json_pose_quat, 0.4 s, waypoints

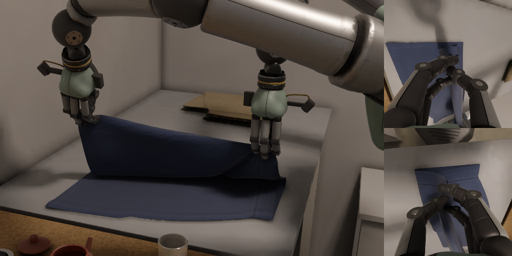R 344 52 902, -1 1 -100, -19 98 1, 2, tips 0 -7 143, 23 -8 140, 0 12 148, -23 -4 144. L 723 215 959, 20 -37 -91, 12 -91 39, 0, tips 0 6 144, 23 9 140, 0 -11 148, -23 6 142. Base. Camera -21 1071 1311, 45 -83 -32, -87 -49 3
{"right": {"position": [0.344, 0.052, 0.902], "rotation": [0.005, 0.095, -0.995, -0.006], "gripper": 0.002, "thumb": [0.000, -0.007, 0.143], "index": [0.023, -0.008, 0.140], "middle": [0.000, 0.012, 0.148], "ring": [-0.023, -0.004, 0.144]}, "left": {"position": [0.723, 0.215, 0.959], "rotation": [0.196, 0.974, 0.078, 0.087], "gripper": 0.000, "thumb": [0.000, 0.006, 0.144], "index": [0.023, 0.009, 0.140], "middle": [0.000, -0.011, 0.148], "ring": [-0.023, 0.006, 0.142]}, "base": [0.000, 0.000, 0.000]}

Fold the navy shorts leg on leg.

{"right": {"position": [0.337, 0.085, 0.871], "rotation": [0.003, 0.095, -0.995, -0.005], "gripper": 0.000, "thumb": [0.000, 0.016, 0.129], "index": [0.023, -0.009, 0.140], "middle": [0.000, -0.008, 0.140], "ring": [-0.023, -0.012, 0.139]}, "left": {"position": [0.715, 0.258, 0.909], "rotation": [0.199, 0.973, 0.080, 0.086], "thumb": [0.000, -0.017, 0.128], "middle": [0.000, 0.009, 0.139], "ring": [-0.023, 0.011, 0.139]}}
